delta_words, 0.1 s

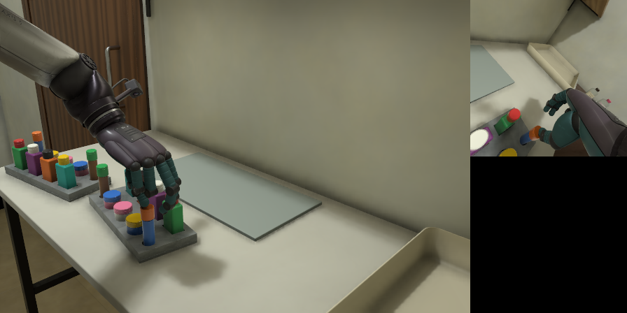R -127 323 616, 11 99 -6, 86 -12 -49, 32, tips 15 24 124, 23 71 126, 6 71 126, -10 40 66, -21 39 59. Base. Camera 430, 0 37 93, 100 -1 0

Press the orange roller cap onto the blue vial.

R left 4 down 11 open 1t500499500i500500500r500500500l500500500 B500500500
